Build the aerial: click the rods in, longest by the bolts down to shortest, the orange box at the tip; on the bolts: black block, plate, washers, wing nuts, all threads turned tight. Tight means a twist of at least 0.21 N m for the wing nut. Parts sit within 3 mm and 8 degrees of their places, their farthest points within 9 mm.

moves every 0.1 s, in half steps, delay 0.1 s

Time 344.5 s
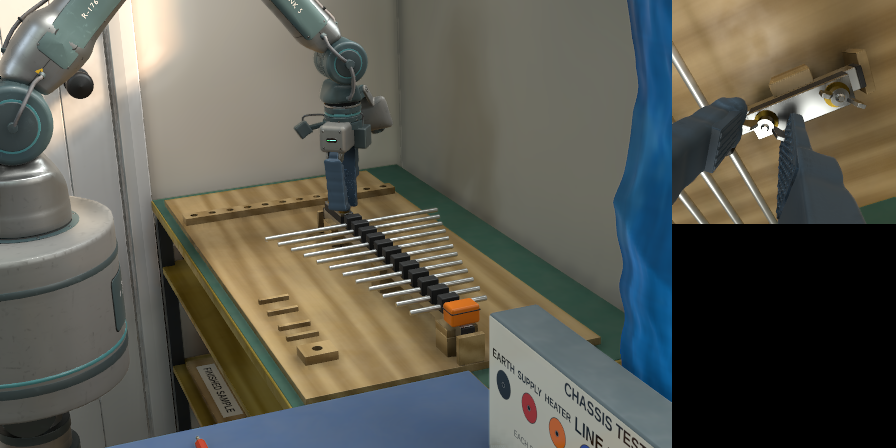C519 R495648719500600501543499590030e431517695

R506498487498618499500
R504498486498616499500
R500498486500616500500
R498498484500618500500
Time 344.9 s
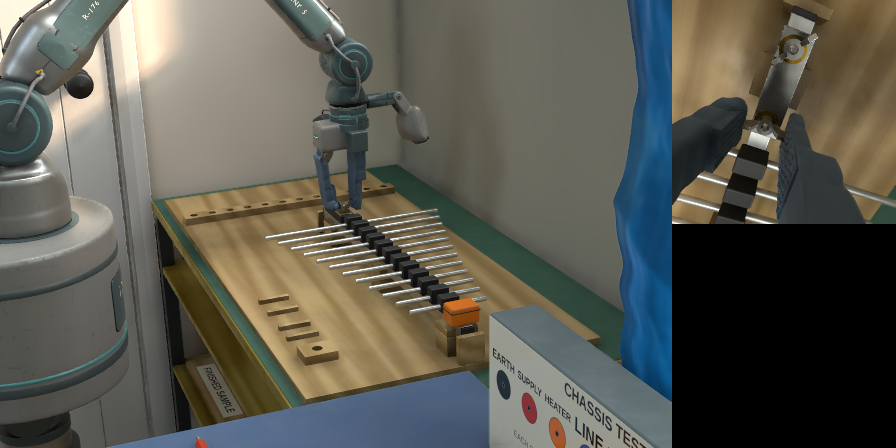C519 R497648716500600501595500531030e432518694

R496498485500618500500
R493498486500616500500
R492498487500616500500
R491498489500608500500
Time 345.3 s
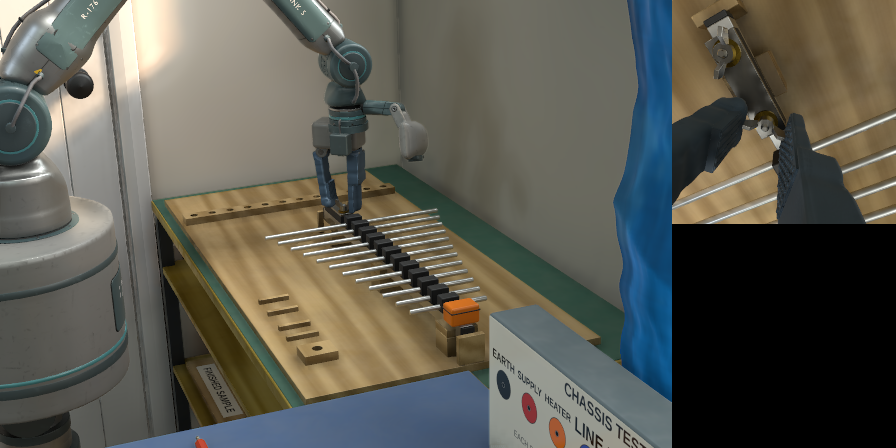C519 R496648713500600501588500452030e432517693

R493498493499568502500
hold
R498498499
R498498499498500499500
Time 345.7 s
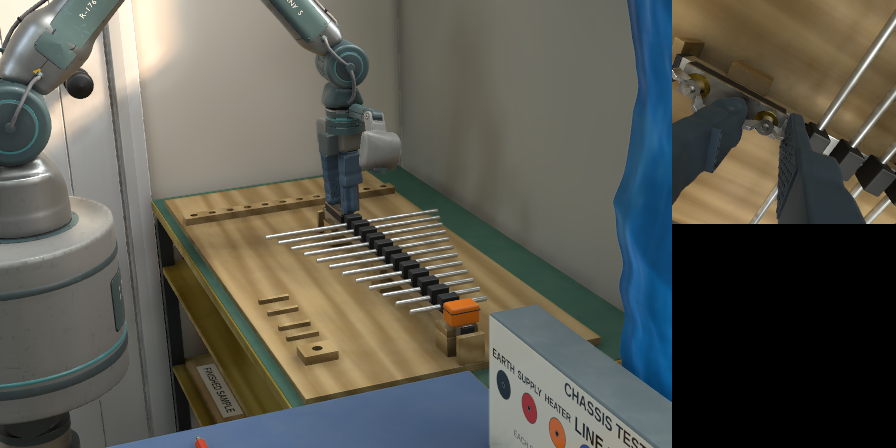C519 R495649712500600500554500416030e431517692

hold
hold
R498498499500500500510
R498498499500500500507
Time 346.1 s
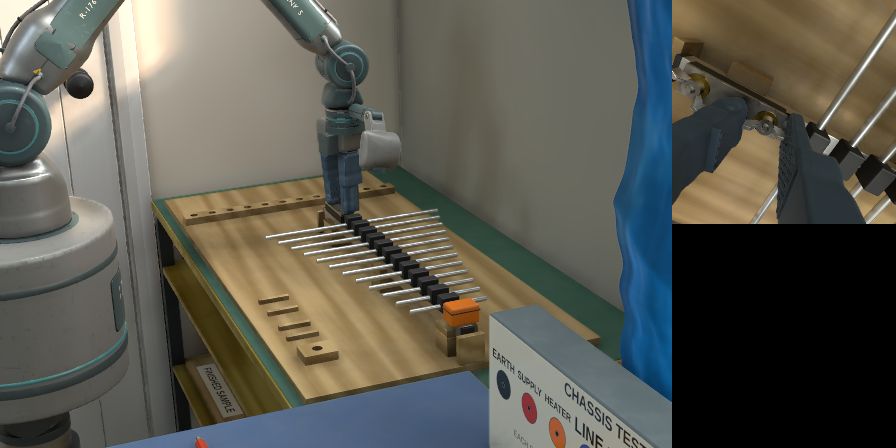C519 R495649712500600500554500416030e431517692

hold
hold
hold
R502498501500472500500
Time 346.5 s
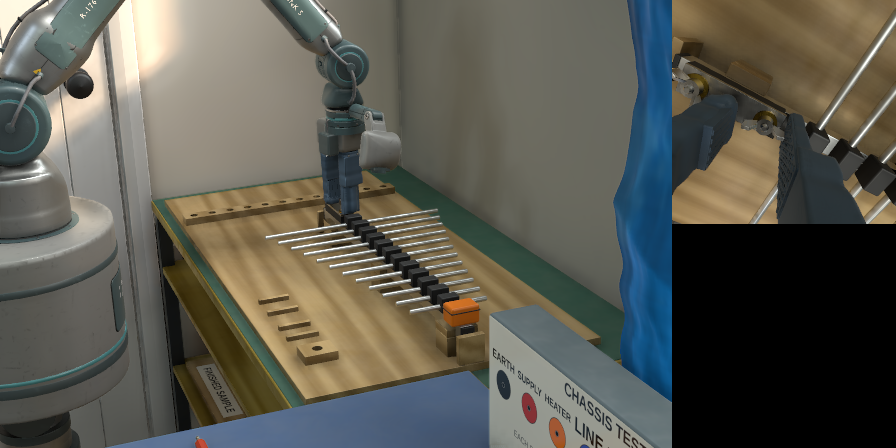C519 R495649712500600500554500416037e431517692

R507498504500430500500
R511498509500398500500
R508496513500386500500
R503496514501386498500
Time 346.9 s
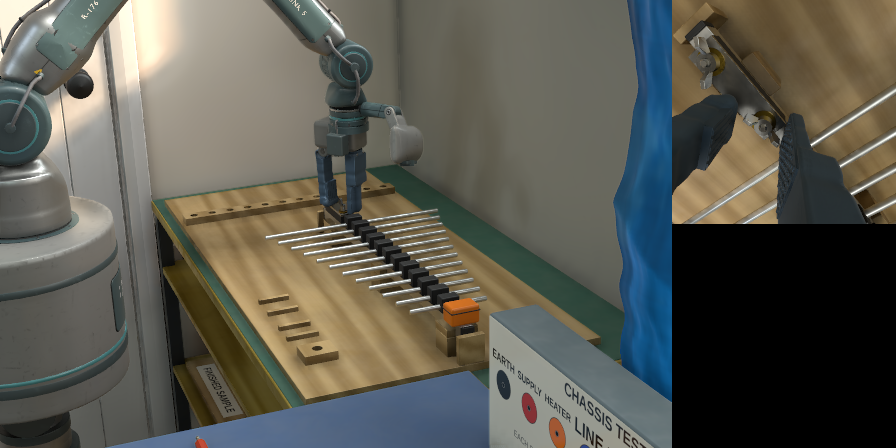C519 R497649713500600500588500452037e432517693

R499496516501386498500
R497498515500386500500
R496498514500386500500
R492498512500386500500
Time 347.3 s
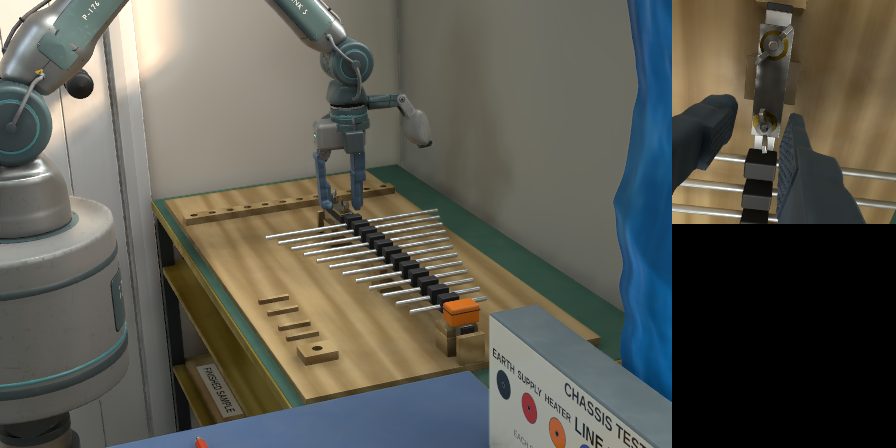C519 R497648716500600500598500519037e432518694

R488496511501386498500
R486496510500386500500
R484498509500386500500
R483498503500386500500
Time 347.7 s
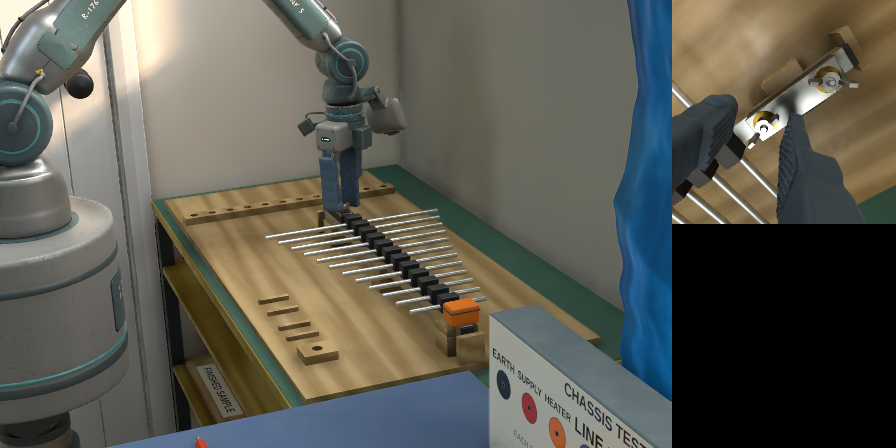C519 R495648719500600500546500589037e431518696

R483498501500386500500
R483496496500386500500
R484498492499386502484
R488498492499412502500
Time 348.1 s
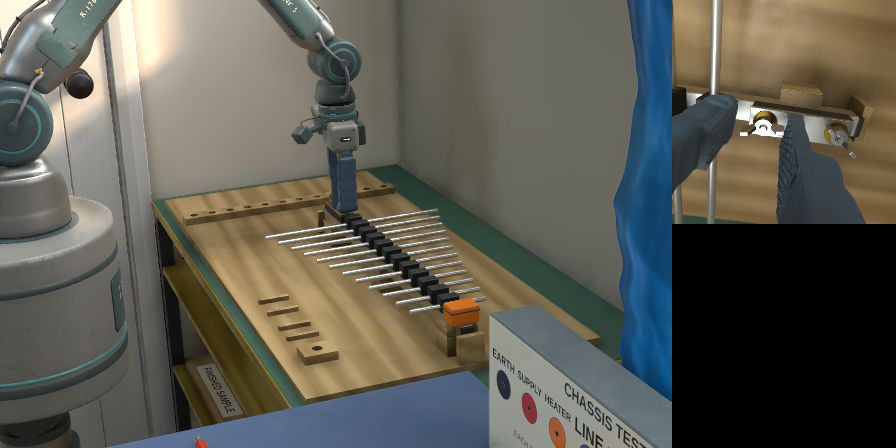C519 R492648719501600500469500595037e430516696

R494498494500456500500
hold
hold
R502498501500528500500
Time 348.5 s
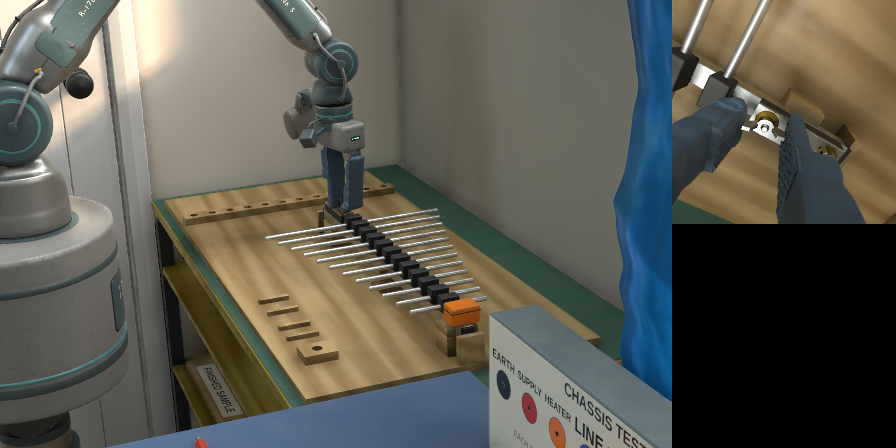C519 R491649718501600500443500582030e429516695

R506498502500570500500
R511498502500604500500
R512498501500614500500
R511498498500614500500
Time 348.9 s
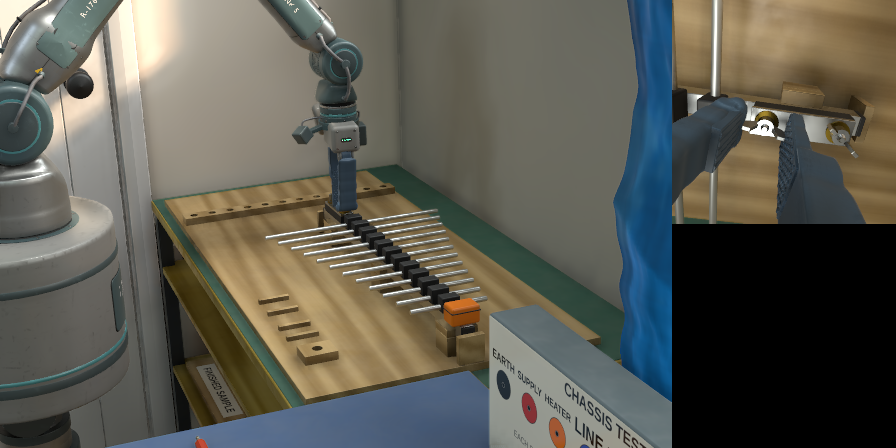C519 R493649719500600500490500599030e430516696

R512498496501614498500
R510498492501614498500
R509498489501614498500
R508498488500614500500
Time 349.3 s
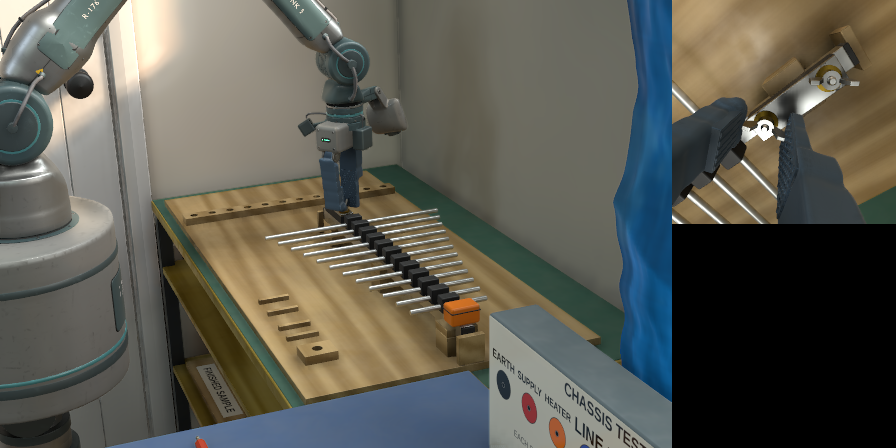C519 R495649718500600500563500577030e431518695

R506498487500616500500
R503498485500616500500
R500498486498614499500
R497498486498614499500
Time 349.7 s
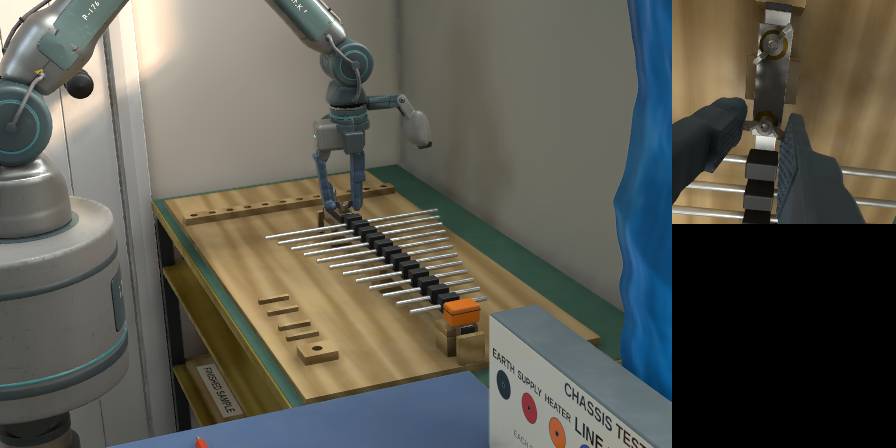C519 R497649716500600501600500508030e432518694

R494498487500614500500
R492498487500614500500
R489498488500614500500
R491498492500586500500
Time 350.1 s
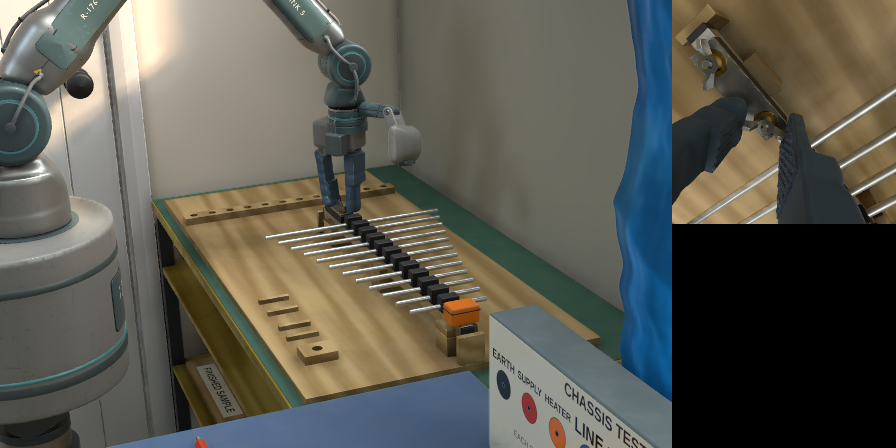C519 R496649713500600501576500435030e432517693

R493498496500544500500
hold
R498498499
hold
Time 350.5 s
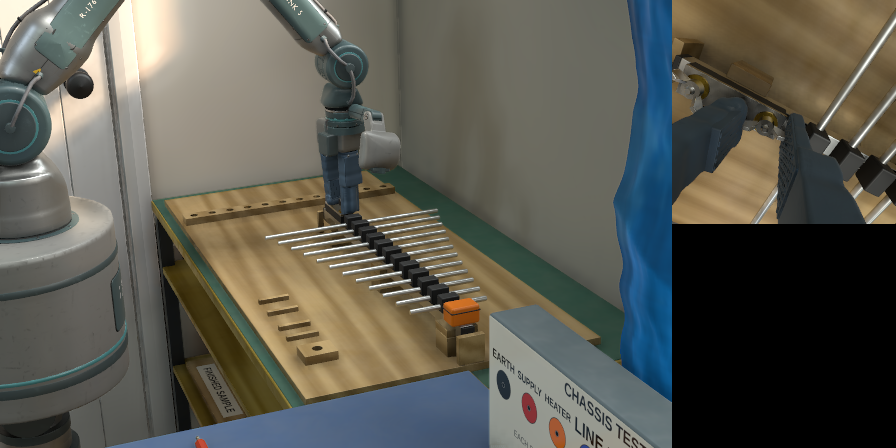C519 R495649712500600501554500416030e431516692

R498498499500500500510
R498498499500500500507
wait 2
R500498500500490500500
R505498503498452499500
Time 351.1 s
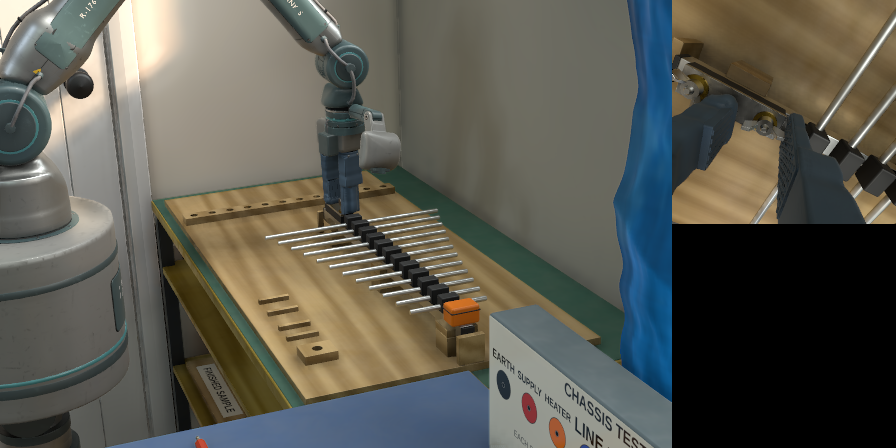C519 R495649712500600501554500416037e431517692

R507498507498410499500
R509498511500388500500
R507496512500384500500
R503496514500386500500
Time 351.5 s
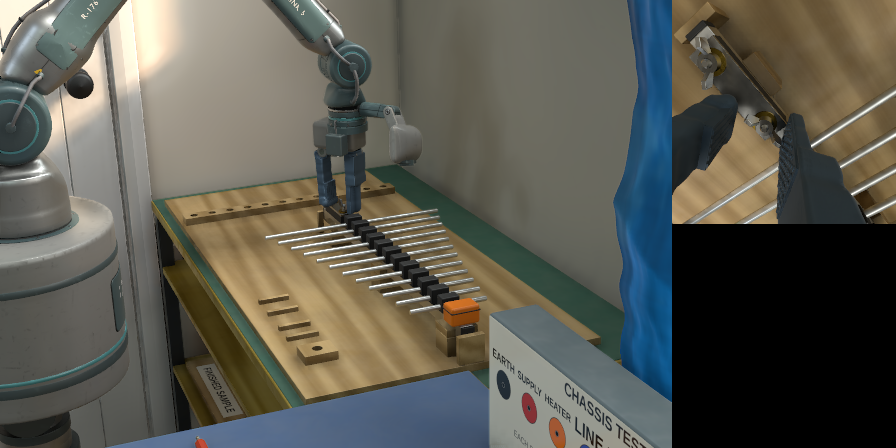C519 R497649713500600500588500452037e432518693

R497496515500386500500
R495498516500384500500
R493498514500384500500
R489498512500384500500
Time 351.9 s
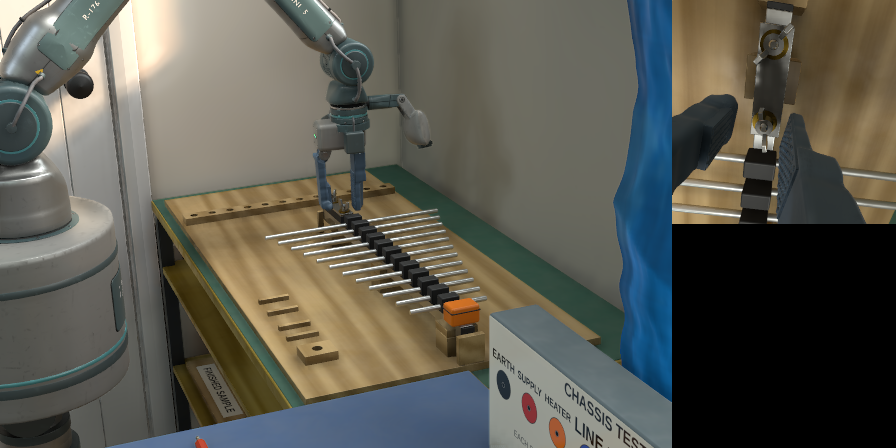C519 R497649716500600500595500530037e432518695

R488498511500386500500
R486498507500386500500
R484496506500386500500
R483496501502384501500
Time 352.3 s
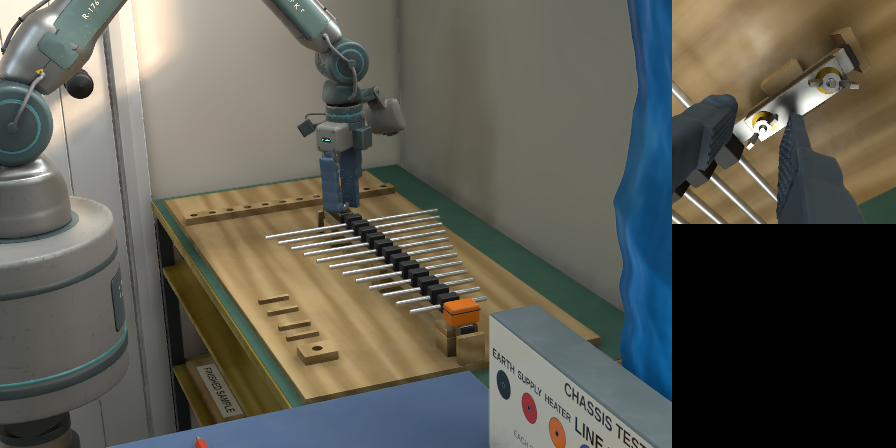C519 R495649719501600500545500589037e431518696

R482496498502384501500
R484498495500386500500
R486498493500396500484
R490498493499434502500
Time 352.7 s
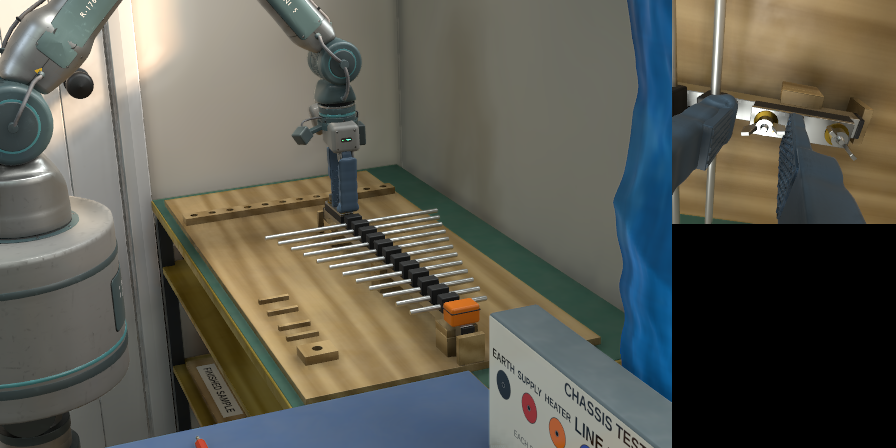C519 R492649719501600500467500594037e429516696

R496498495499474502500
hold
R498498499500510500500
R504498501498550499500
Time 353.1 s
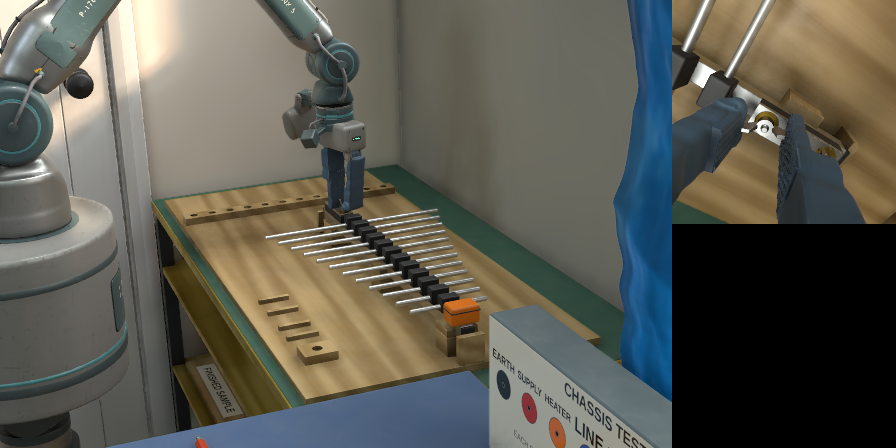C519 R491649718500600500441500581029e429516695

R508498503498590499500
R513498502500612500500
R513498499501614498500
R512498496499616497500
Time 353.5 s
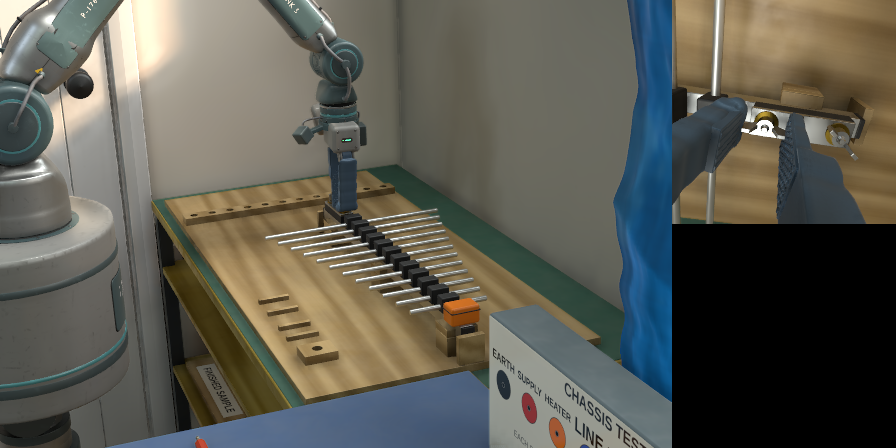C519 R493649719499600500487500599030e430517696

R512498493499616497500
R511498491499616497500
R509498489498614499500
R506498487498614499500
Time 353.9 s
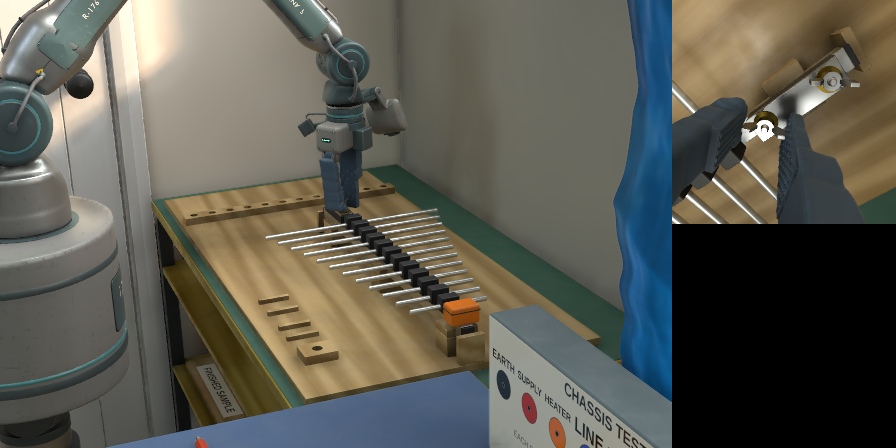C519 R495649718500600501563500578030e432518695

R504498486500614500500
R501498484499616497500
R498498484500616500500
R496498485500616500500
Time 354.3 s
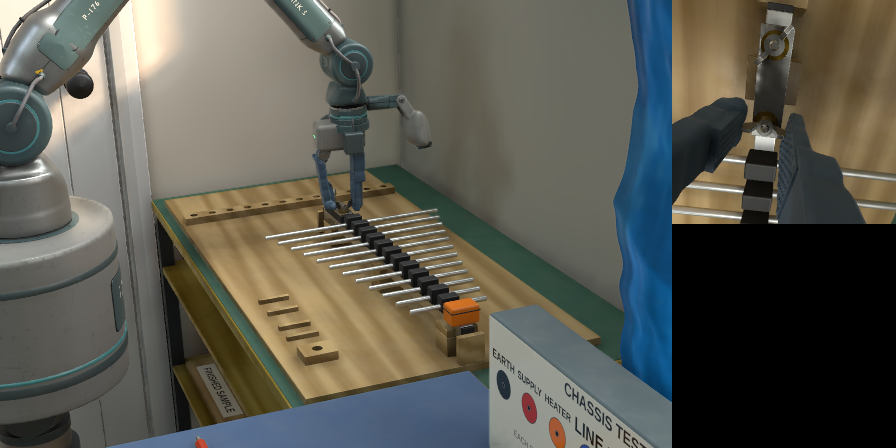C519 R497649716500600501600500509030e432518694

R493498486500614500500
R490498486500614500500
R491498489499606502500
R493498493499566502500
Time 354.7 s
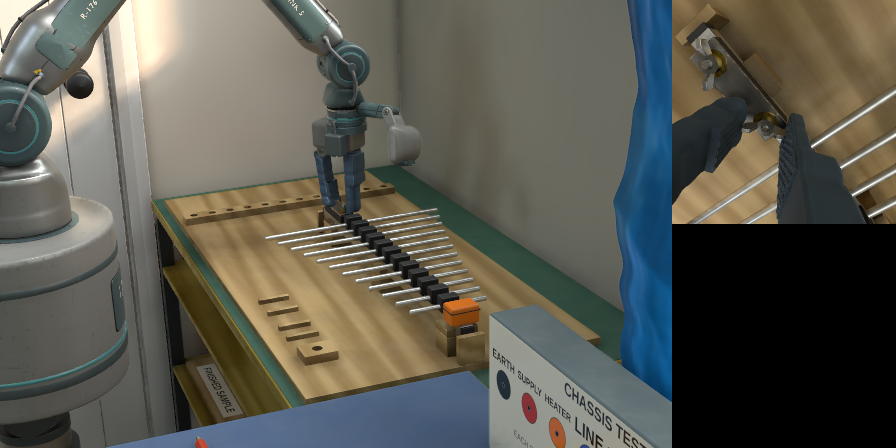C519 R496649713501600501576500435030e431517692

R497498498499526502500
R498498499
hold
R498498499498500499510
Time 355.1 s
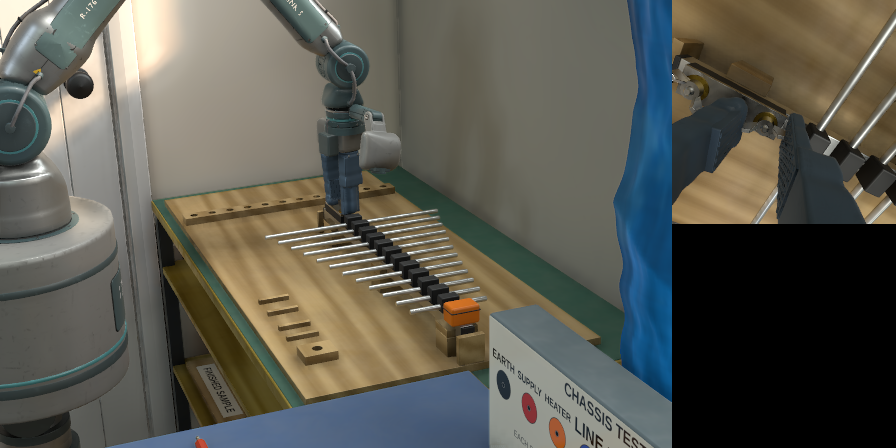C519 R495649712500600500554500416030e431517692

R498498499498500499507
hold
hold
hold
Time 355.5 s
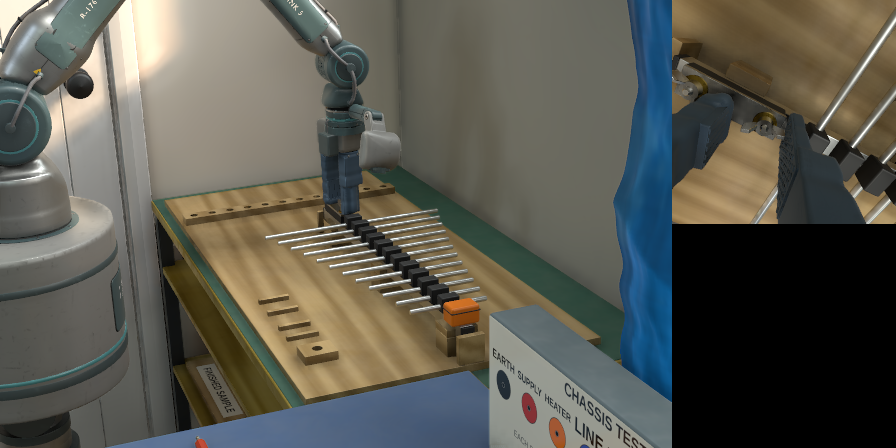C519 R495649712500600500554500416039e431517692

R502498501500470500500
R507498504500426500500
R509498511500392500500
R508496513500382500500
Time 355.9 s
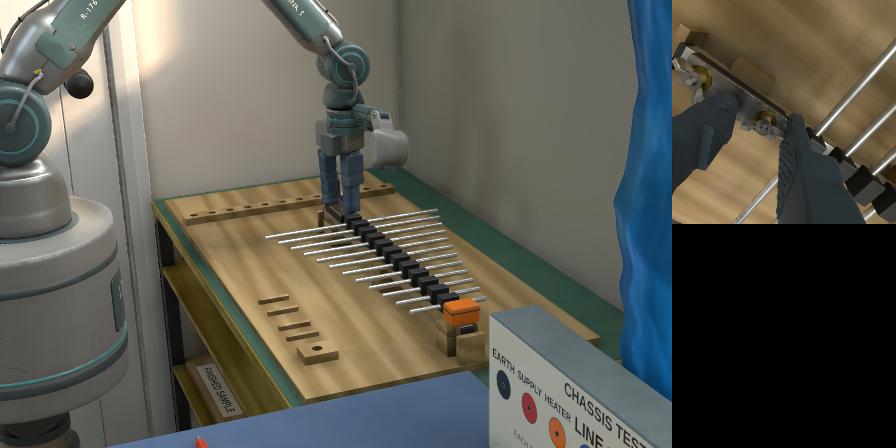C519 R496649712500600500571500429037e432517693

R503496514500380500500
R500496514500382500500
R496498517500382500500
R495498516500380500500
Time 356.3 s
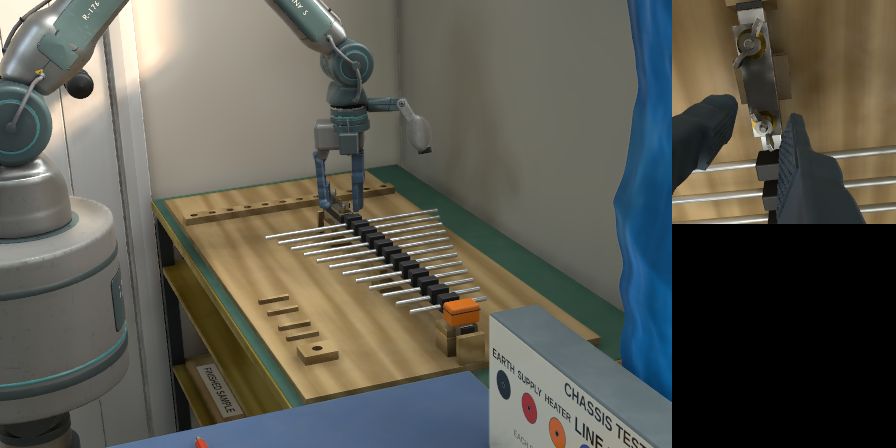C519 R497649715500600500600500504037e432518694

R489498512502380501500
R488498511502380501500
R484498509500382500500
R484498506500382500500
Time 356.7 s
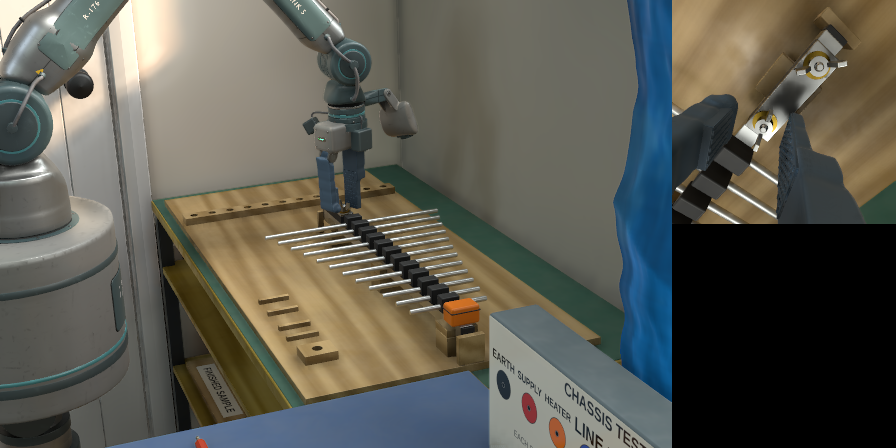C519 R496649718500600500564500577037e432518695

R482496502500382500500
R482496498500380500500
R482496495500380500500
R484498492499382502484
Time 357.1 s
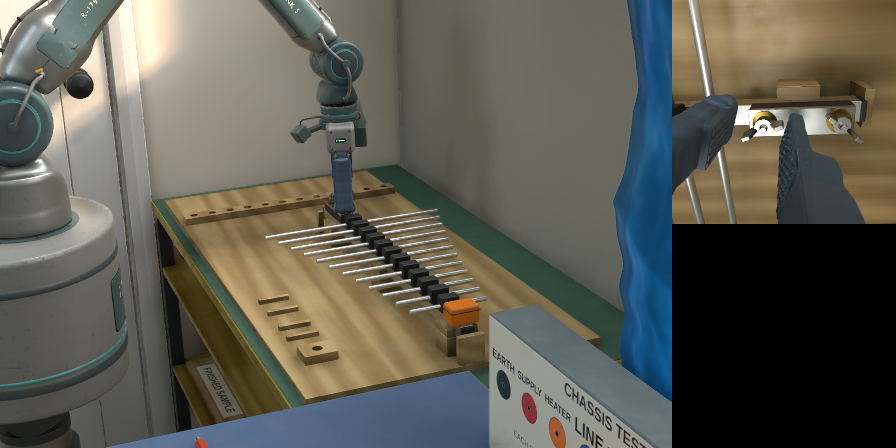C519 R493649719501600500498500600037e430516696

R489498491499410502500
R494498494500454500500
hold
hold
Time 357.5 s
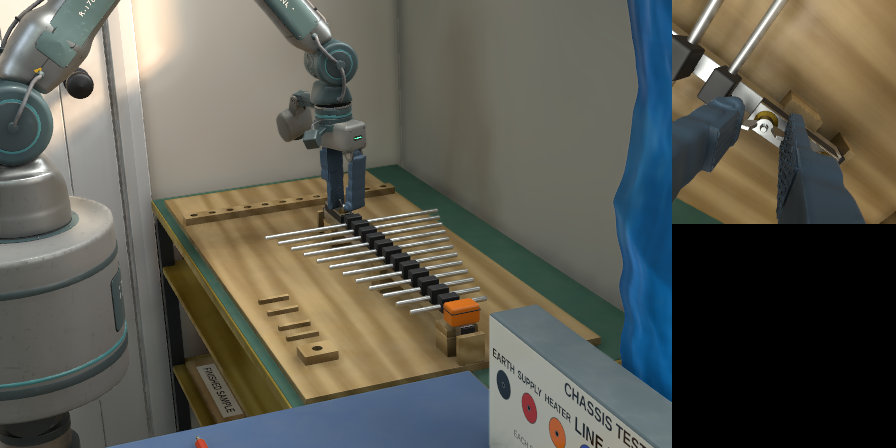C519 R491649718501600500432500574031e429515695

hold
hold
R500498500500526500500
R505498503500564500500
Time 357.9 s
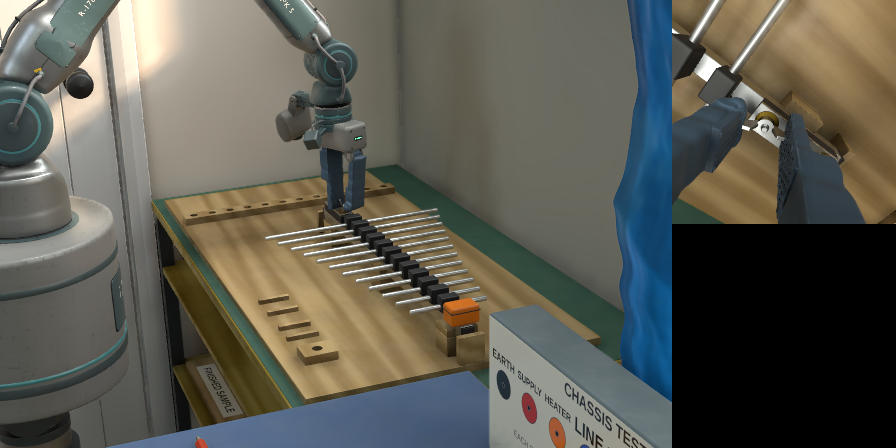C519 R491649718501600500433500574030e429515695

R509498504500594500500
R511498502500604500500
R512498501500606500500
R511498498501606498500
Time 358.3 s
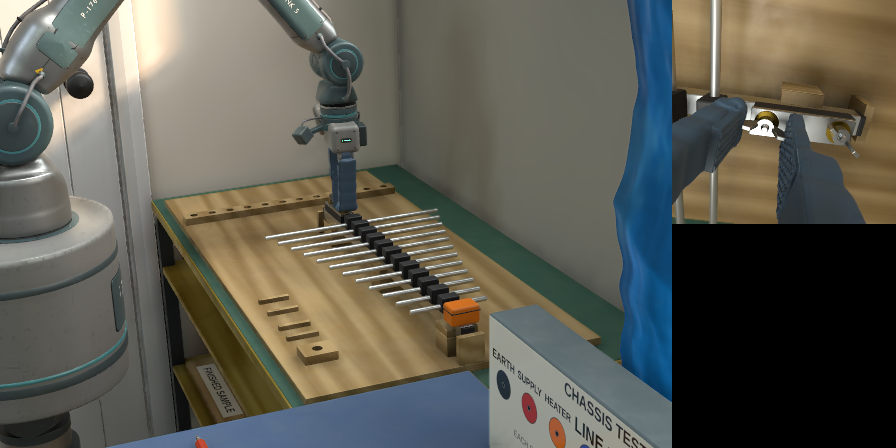C519 R493649719500600500489500599030e430517696

R511498495501606498500
R512498493499606497500
R509498494500582500500
R503498495500542500500
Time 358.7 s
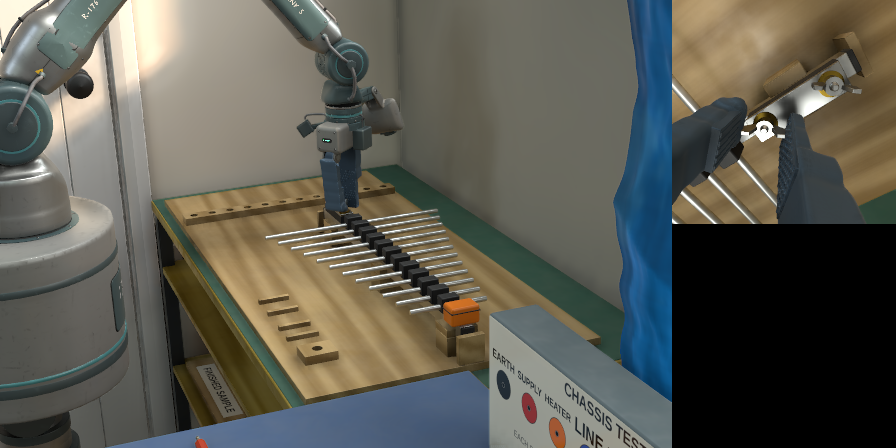C519 R495649718500600500557500582029e431518695

hold
R498498499498500499490
hold
R497498501500500500500
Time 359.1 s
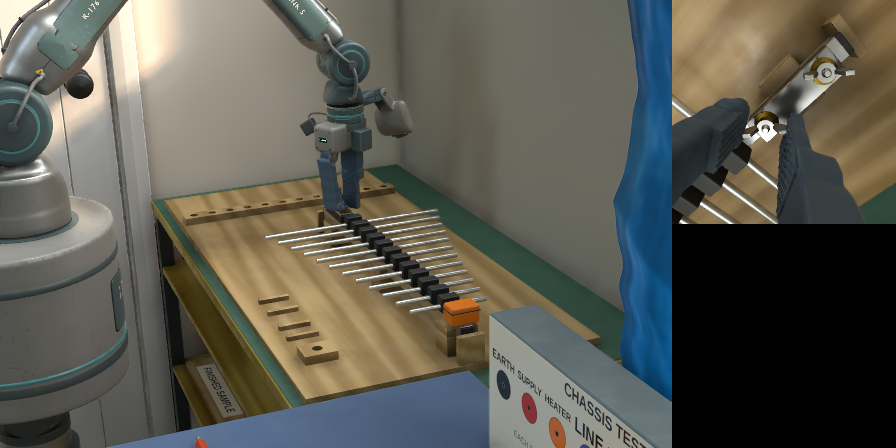C519 R496649718500600500566500575028e432518695

hold
hold
R498498499500498500510
R498498499500498500509
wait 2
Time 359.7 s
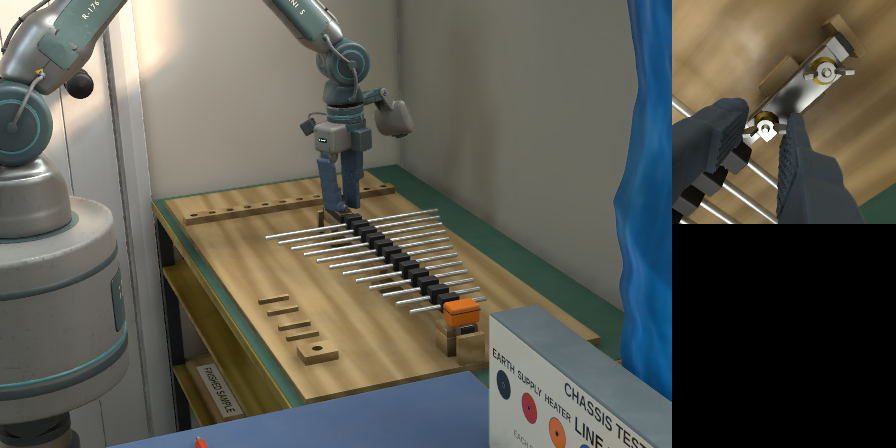C519 R496649718500600500566500575035e432518695

hold
R496498502500482500500
R494498506500456500500
R491498506500436500500
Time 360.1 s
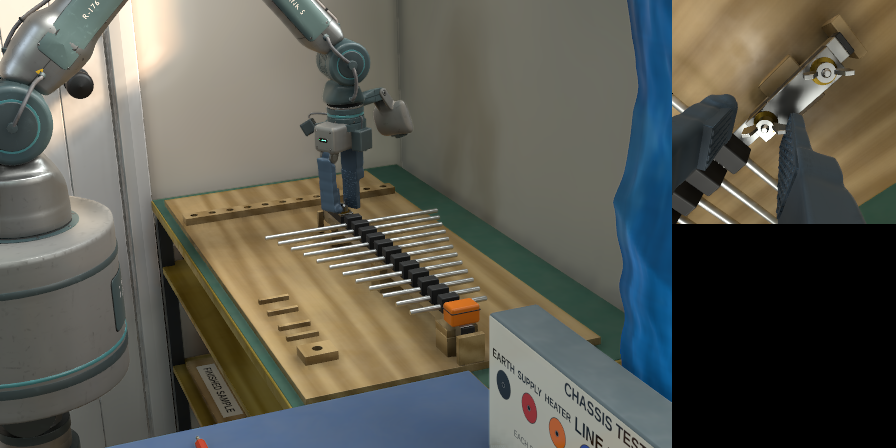C519 R496649718500600500563500578037e432518695

R490496501500428500484
R491496499500444500500
hold
R497498498500494500500
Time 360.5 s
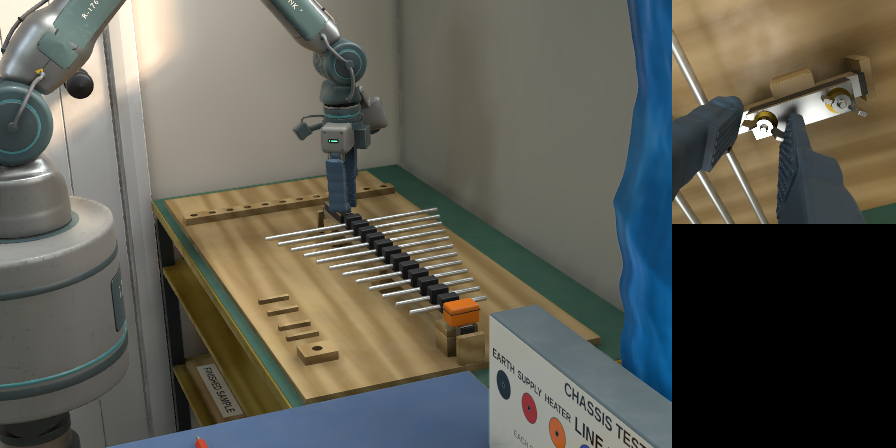C519 R494649719500600500523500597031e431517696

hold
R499496497500514500500
R502496497500534500500
R504498498500538500500
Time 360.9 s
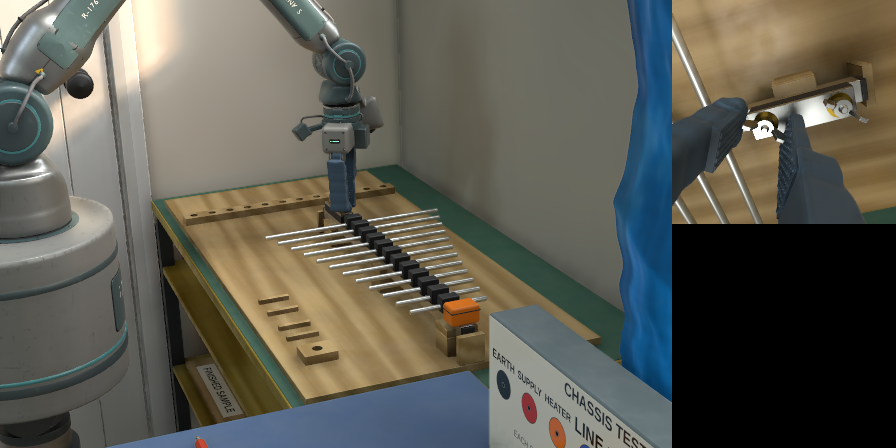C519 R494649719500600500521500598029e431517696

hold
hold
R498498499501504498510
R498498499501504498507
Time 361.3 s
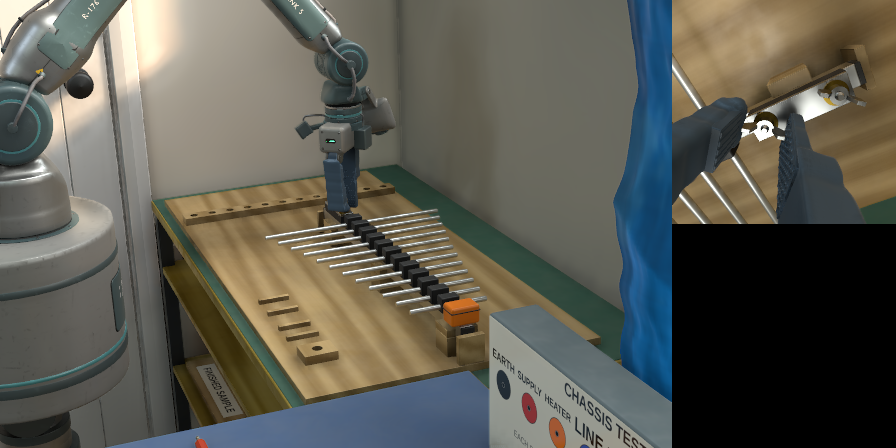C519 R495649719500600500538500593030e431518696

R498498499500502500500
hold
hold
R498484499
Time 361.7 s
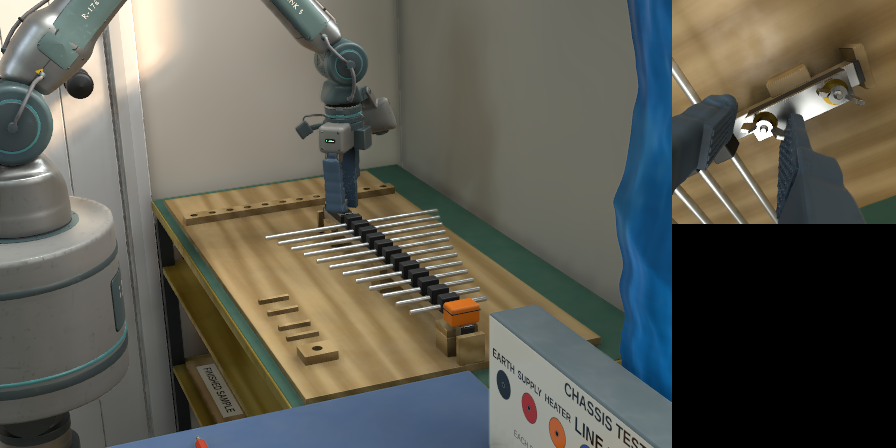C519 R495649719500600500539500592037e431518696

R498464499
R492434497
R481412492
R465402484
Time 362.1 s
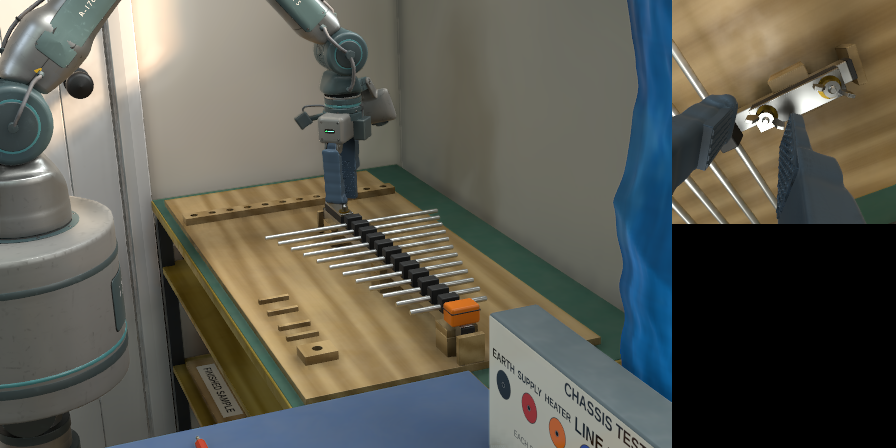C519 R494643719500600500539500592037e428515694

R449406479
R448426477
R458446484
R475470491
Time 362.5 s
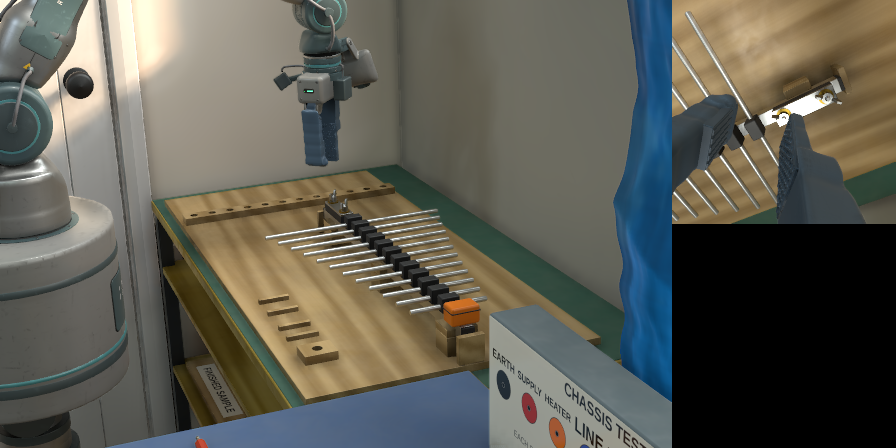C519 R486625715501600500539499592037e414504689

R491486496
hold
R498498499
hold
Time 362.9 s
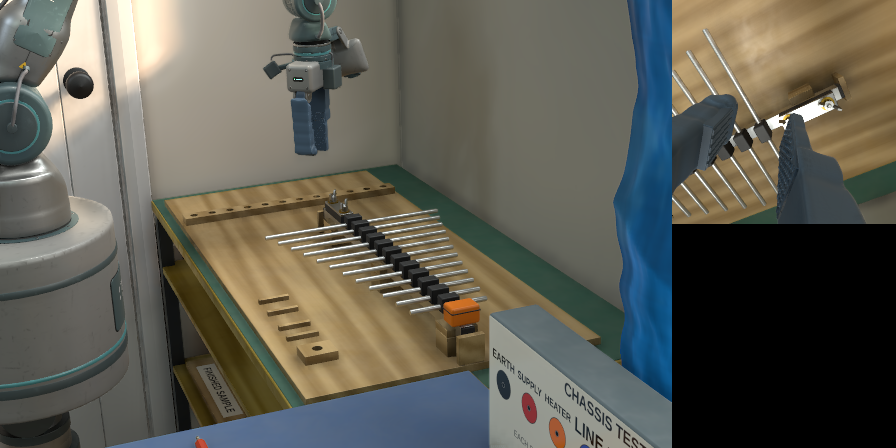C519 R483621714500600500539500592037e411502688

hold
hold
hold
hold
